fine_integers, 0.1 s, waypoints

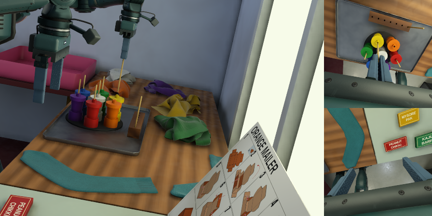R 378 -381 1033, 0 0 -100, 0 -100 0, 110. L 469 240 1030, -1 -1 -100, 1 -100 1, 4. Base. Camera 610 -1282 1292, 2 96 -27, 98 3 18
37790,-38074,103276,-31415,7,1,11000,46946,24005,102956,31328,154,-97,353,0,0,0

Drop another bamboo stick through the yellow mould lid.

37863,-38068,103289,-31415,7,3,11000,46959,24221,99767,31326,164,-103,0,-10,2,0
